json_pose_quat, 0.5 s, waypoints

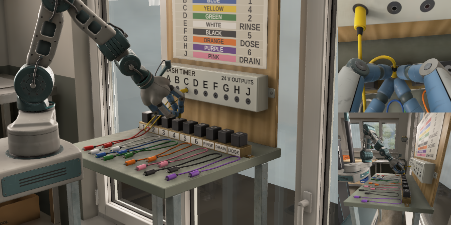R 580 -3 95, 70 -5 -71, -56 -67 -50, 8, tips 0 -18 156, 17 0 156, 0 9 153, -10 0 154. Base. Camera -643 -1367 523, 64 73 -23, 75 -66 -2
{"arm": {"position": [0.580, -0.003, 0.095], "rotation": [0.132, -0.841, 0.387, -0.354], "gripper": 0.008, "thumb": [0.000, -0.018, 0.156], "index": [0.017, 0.000, 0.156], "middle": [0.000, 0.009, 0.153], "ring": [-0.010, 0.000, 0.154]}, "base": [0.000, 0.000, 0.000]}

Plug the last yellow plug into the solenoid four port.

{"arm": {"position": [0.580, -0.003, 0.086], "rotation": [0.131, -0.842, 0.388, -0.351], "gripper": 0.000, "thumb": [0.000, -0.003, 0.148], "index": [-0.006, 0.000, 0.142], "middle": [0.000, -0.008, 0.142], "ring": [0.008, 0.000, 0.143]}}
